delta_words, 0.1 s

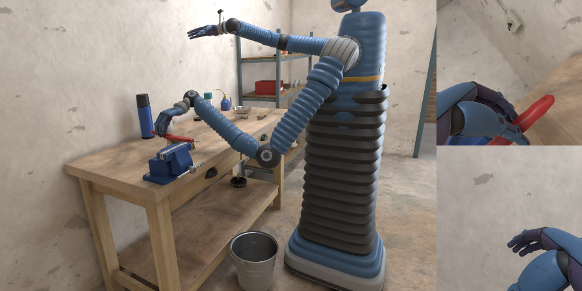R -139 -114 1742, -89 26 -38, -41 -11 90, 116, tips 15 -27 139, 23 111 142, 6 111 142, -11 111 137. L -293 355 1266, -37 89 -25, 58 43 69, 20, tips 15 -21 146, 22 -58 140, 6 -55 143, -10 -56 138. Camera 1340, -2 32 95, 100 6 0

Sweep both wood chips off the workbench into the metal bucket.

R right 0 L left 14 near 29 ccw 6 close 15t497458494i499516494m499518491r501507497
